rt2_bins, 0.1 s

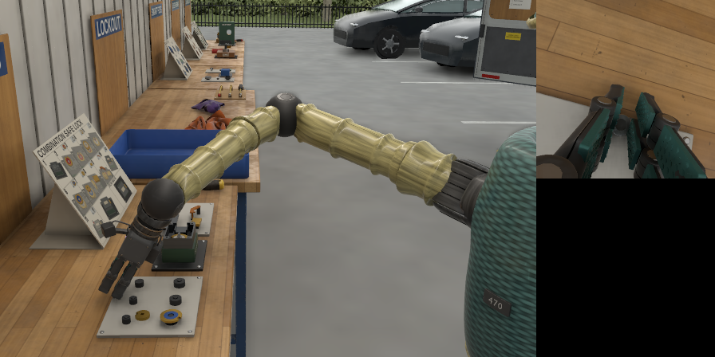R 795 -491 36, 45 -20 -87, -40 -92 1, 17. Base. Camera 961 608 660, -41 -85 -33, -90 43 2

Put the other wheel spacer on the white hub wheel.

0 128 127 128 128 128 128 217 128 128 128
